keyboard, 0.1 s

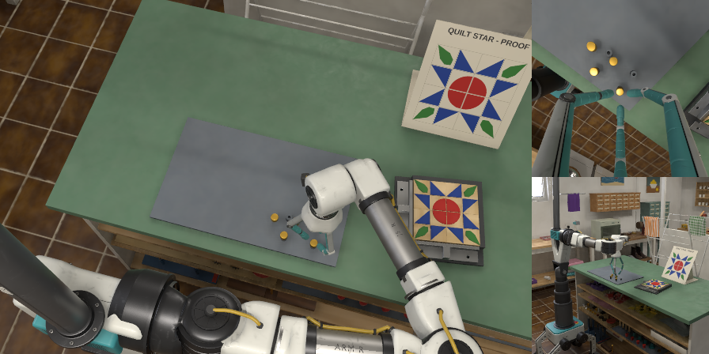R 117 1255 405, 0 100 0, 99 0 -11, 30, tips 0 -21 199, 18 11 199, -18 11 200. Base. Camera 1333, 0 91 41, 100 0 0

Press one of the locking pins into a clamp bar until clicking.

-
